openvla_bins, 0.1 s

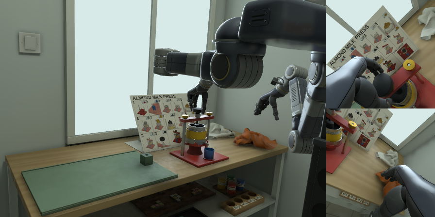R 490 32 1258, -6 98 18, -50 -18 85, 96, tips 15 -12 123, 21 106 124, 4 106 125, -13 107 122, -28 104 102. L 167 6 1264, -6 98 18, 46 19 -87, 62, tips 15 -8 124, 24 -85 125, 7 -85 125, -10 -41 61, -22 -39 56. Base. Camera 452, 6 -98 -18

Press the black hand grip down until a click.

128 128 128 128 128 128 255 128 128 128 128 128 128 128 128 128 128 128 128 128 128 128 129 125 127 128 128 128 166 128 128 128 128 128 128 128 128 128 128 128 129 129 128 129 128 128 128
